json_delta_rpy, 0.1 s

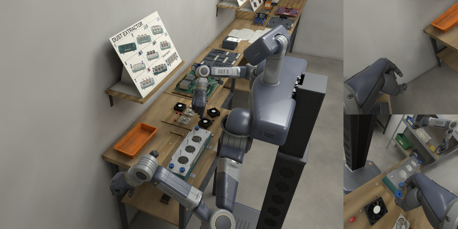R 367 -192 104, 1 0 -100, -29 96 0, 10, tips 15 29 124, 15 63 125, 7 45 63, -10 43 56, -22 41 51. L 418 464 153, -1 0 -100, -100 1 1, 11, tips 15 -29 125, 15 -65 126, 7 -44 74, -10 -40 66, -21 -39 60. Base. Camera -69 1030 1064, 36 -72 -59, -90 -45 -1

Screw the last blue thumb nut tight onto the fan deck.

{"right": {"position": {"x": -14.3, "y": 15.6, "z": -2.0}, "rotation": {"roll": -0.4, "pitch": -0.3, "yaw": 3.0}, "grip": 0.00}}
